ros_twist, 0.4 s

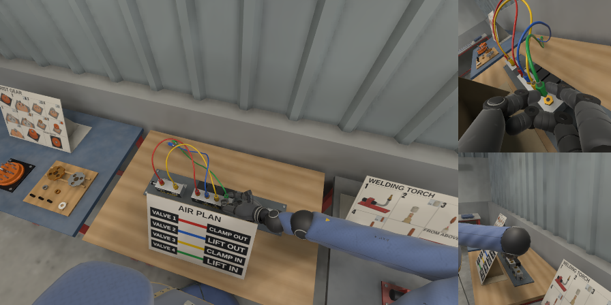R 537 10 126, 25 79 -55, 73 -53 -43, 0, tips 0 0 169, 15 28 178, -15 -24 120. Base. Camera 195 -134 1063, 52 19 -84, 33 -94 -1

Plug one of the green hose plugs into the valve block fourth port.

twist: {linear: {x: 0.000, y: 0.001, z: -0.001}, angular: {x: 0.00, y: 0.00, z: 0.00}}
gripper: {position: 0.000}
thumb: {thumb_x: 0.000, thumb_y: 0.000, thumb_z: 0.000}
index: {index_x: 0.000, index_y: 0.000, index_z: 0.000}
middle: {middle_x: 0.000, middle_y: 0.000, middle_z: 0.000}
cmd_vel: {linear: {x: 0.000, y: 0.000}, angular: {z: 0.000}}
